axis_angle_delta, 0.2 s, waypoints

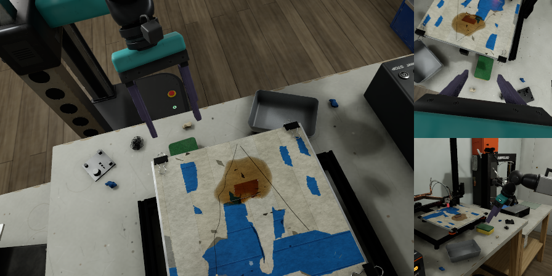R 261 -679 108, 5 -47 -88, -99 -16 3, 86. Camera 307 -1021 594, 2 51 -86, 97 -23 -11

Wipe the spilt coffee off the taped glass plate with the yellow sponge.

position: 0.0 -0.3 -0.8; rotation: -0.25 -0.31 -0.92 5.1
